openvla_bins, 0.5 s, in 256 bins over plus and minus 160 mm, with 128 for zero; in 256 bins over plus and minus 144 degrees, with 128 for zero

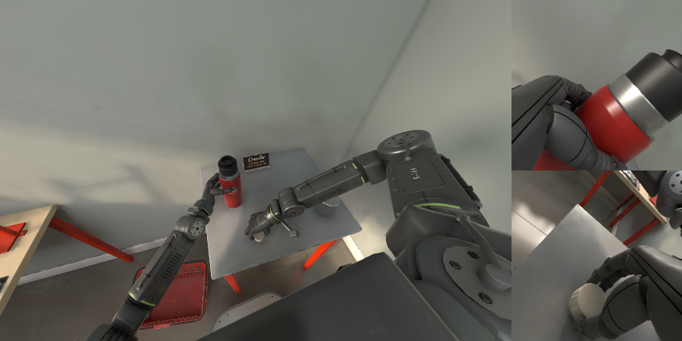R 11 232 614, 0 66 75, -98 14 -12, 35, tips 12 14 105, 21 61 106, 5 62 106, -8 34 56, -18 33 50. L -97 37 628, 87 -38 33, 50 65 -57, 69, tips 13 1 105, 18 -81 106, 4 -81 105, -10 -81 102, -23 -79 90. Base. Camera 643, 0 -66 -75

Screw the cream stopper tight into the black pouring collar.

125 84 86 128 124 123 62 129 137 126 127 123 127 128 124 127 128 128 124 129 129 125 128 128 128 128 128 128 171 128 128 128 128 128 128 128 128 128 128 128 128 128 128 128 128 128 128
